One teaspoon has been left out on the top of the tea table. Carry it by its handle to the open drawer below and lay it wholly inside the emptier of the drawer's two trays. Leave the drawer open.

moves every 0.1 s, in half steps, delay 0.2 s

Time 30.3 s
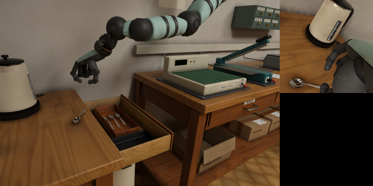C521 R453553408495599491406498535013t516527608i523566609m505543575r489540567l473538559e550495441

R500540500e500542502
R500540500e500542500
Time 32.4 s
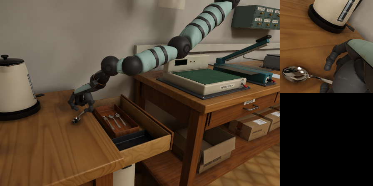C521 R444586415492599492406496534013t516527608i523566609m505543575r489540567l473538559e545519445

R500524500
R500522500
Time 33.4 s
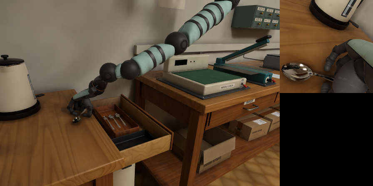C521 R443592415492599491406496534012t515527606i522564609m505543573r489540565l473538559e542515444

R502496500t500504499i500497499m500500497r500500497l500500498
Rt500503500i500497500m500500497r500500497l500500498
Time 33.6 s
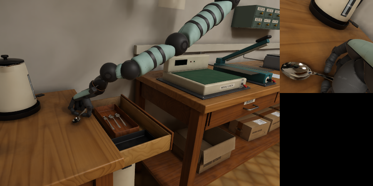C521 R443591416492599492406496534004t516533606i522560607m505543572r489540563l473538557e542516445

Rt499496503i500501504m500500505r500500505l500500504
Rt499499503i500500504
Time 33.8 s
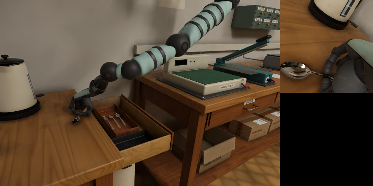C521 R444591416492599492406495534000t516536605i522558606m505543569r489540561l473538556e543517445

Rt499502502i500498502
Rt500505500i500495500l500500501
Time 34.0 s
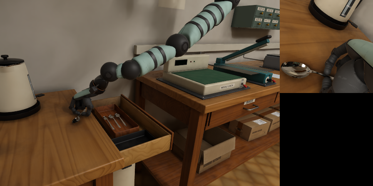C521 R444591416492599492406495534000t516536606i522557607m505543569r489540561l473538556e543517445

Rt500505500i500495500
Rt500500499i500499499
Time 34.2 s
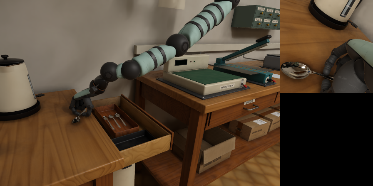C521 R444591416492599492406495534000t515535608i522557610m505543574r489540566l473538560e543517445

Rt501503498i500497497m500500498r500500498l500500499
Rt502507496i500494495m500500497r500500497l500500497
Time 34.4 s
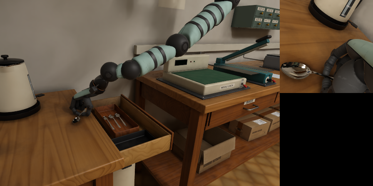C521 R444591416492599492406495534000t515538609i522555610m505543574r489540566l473538560e543517445

Rt501508496i499493496m500500497r500500497
Rm500500497r500500497l500500498
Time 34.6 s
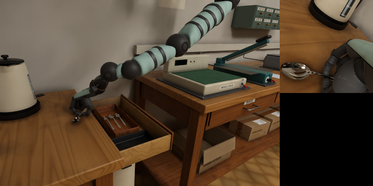C521 R444591416492599492406495534000t515537608i522554609m505543574r489540566l473538559e543517445

Rm500500497r500500497l500500498
Rm500500497r500500497l500500498
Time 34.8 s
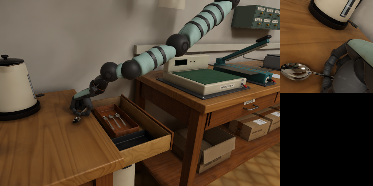C521 R444591416492599492406495534000t515538607i521554608m505544572r489540563l473538557e543517445

Rm500500497r500500497l500500498
hold
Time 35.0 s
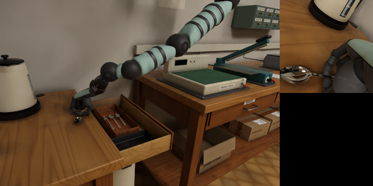C521 R444591416492599492406495534000t514539607i521554609m505544570r489540562l473538556e543517445

R500492500t503507498m500500497r500501497l500501498
R500480500
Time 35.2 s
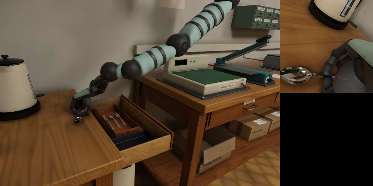C521 R444591416492599492406495534000t514539607i521554609m505544568r489540560l473538555e543517445

R500470500m500500497l500501498
R500466500m500501498r500501499l500501498
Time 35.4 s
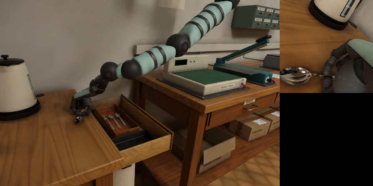C521 R444590416492599492406495534000t514539607i521554609m505544566r488541558l473538554e543517445

R502466500
R502468500
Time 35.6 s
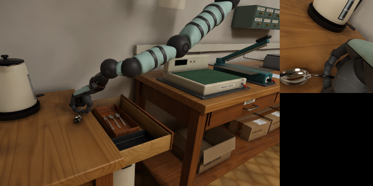C521 R443587416492599492406495534000t515539608i521554609m505544565r488541557l473539553e544518445

R500478500
hold
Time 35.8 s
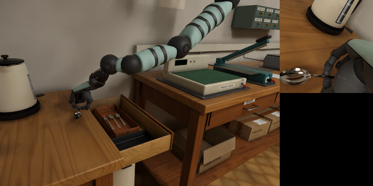C521 R444583416492599492406495534000t515539608i521554609m505544563r488542556l472540551e545519445

hold
R506500498500494500500
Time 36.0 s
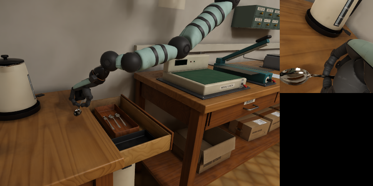C521 R444580416492599492406495534000t515539608i521554609m505545563r488542556l472540551e545519445

R512498497500488500500
R524502496498480498500
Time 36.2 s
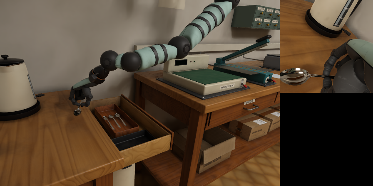C521 R444580416492599492406495534000t515539608i521554609m505545563r488542556l472540551e545519445

R534502494498472498500
R542500495498468498500
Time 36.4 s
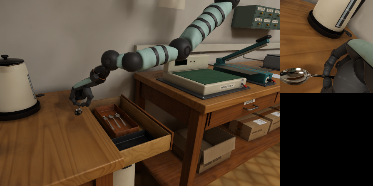C521 R445580415492599492405495530000t515539608i521554609m505545563r488542556l472540551e547522446

R544500493498466498500
R542500491498464498500
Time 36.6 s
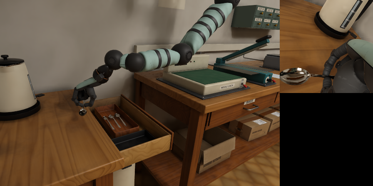C521 R449580414494599490402496520000t515539608i521554609m505545563r488542556l472540551e551528450

R542500491498464498500
R543500491498464496500
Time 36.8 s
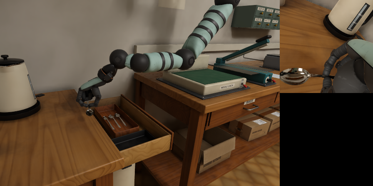C521 R454580414496599489400497507000t515539608i521554609m505545563r488542556l472540551e555534454

R543500491498464496500
R542500491500464498500
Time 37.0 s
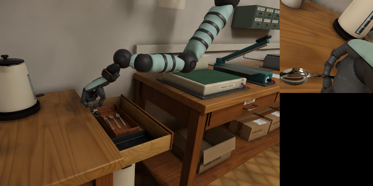C521 R458580413498599488400497493000t515539608i521554609m505545563r488542556l472540551e559538459

R543500491500464496500
R543500489498464496500
